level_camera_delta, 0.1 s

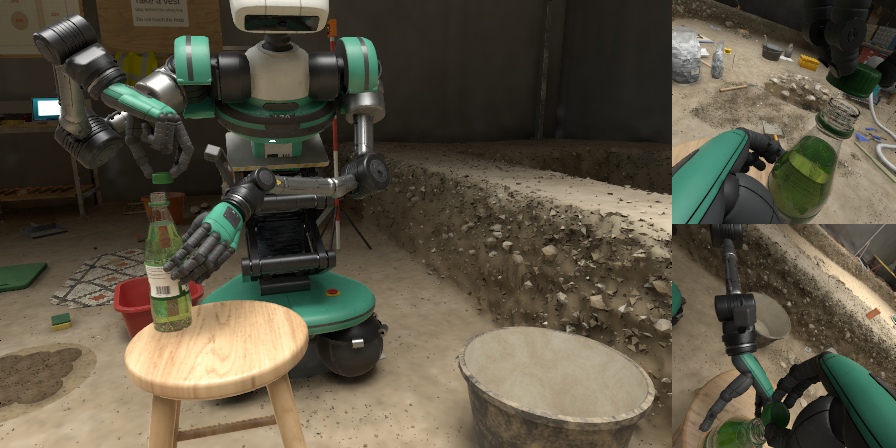R -283 76 736, 1 100 -1, 98 -1 17, 23, tips 17 29 124, 24 65 125, 7 67 125, -10 43 56, -22 42 51. L -280 227 734, -76 58 -29, -35 1 94, 85, tips 15 1 125, 21 -97 126, 4 -99 125, -12 -97 122, -28 -97 106. Camera 795, -1 23 97, 100 3 0

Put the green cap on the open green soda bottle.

R500500500500500500485t503531487i497483494m499484493r500500500l500500500 L494504498500500500494t499498500i500503500m500504500r500503500l500502501
